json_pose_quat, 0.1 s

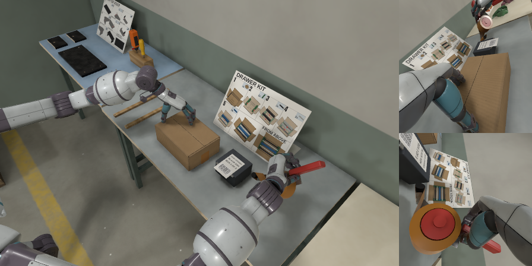R 1014 -551 190, 78 -29 -55, 53 77 34, 16, tips 22 38 153, 30 74 155, 6 74 154. L 883 9 123, 2 -1 -100, -71 70 -2, 112, tips 22 8 153, 30 -124 154, 6 -124 154. Base. Camera 361 -809 1009, 44 55 -71, 78 -63 0
{"right": {"position": [1.014, -0.551, 0.190], "rotation": [0.474, 0.337, 0.814, 0.015], "gripper": 0.016, "thumb": [0.022, 0.038, 0.153], "index": [0.030, 0.074, 0.155], "middle": [0.006, 0.074, 0.154]}, "left": {"position": [0.883, 0.009, 0.123], "rotation": [0.007, -0.387, 0.922, -0.009], "gripper": 0.112, "thumb": [0.022, 0.008, 0.153], "index": [0.030, -0.124, 0.154], "middle": [0.006, -0.124, 0.154]}, "base": [0.000, 0.000, 0.000]}

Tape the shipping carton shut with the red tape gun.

{"right": {"position": [0.986, -0.544, 0.240], "rotation": [0.510, 0.286, 0.811, 0.014], "gripper": 0.001, "thumb": [0.025, 0.074, 0.139], "index": [0.029, 0.051, 0.145], "middle": [0.007, 0.061, 0.149]}, "left": {"position": [0.885, 0.010, 0.113], "rotation": [0.006, -0.389, 0.921, -0.010], "gripper": 0.097, "thumb": [0.021, 0.004, 0.154], "middle": [0.005, -0.124, 0.155]}}
